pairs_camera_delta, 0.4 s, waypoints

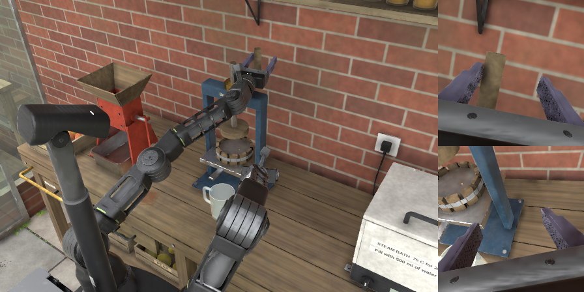R 155 91 1439, 20 -1 98, 98 9 -20, 87. L 163 -325 1514, 43 -69 59, 90 23 -38, 80. Camera 2038, -4 -81 -58

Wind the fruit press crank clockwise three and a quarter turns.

R: position x=+0 y=+0 z=+0 | L: position x=+29 y=+10 z=-18 rotation rx=-2.6 ry=+7.0 rz=+7.5 grip=-1
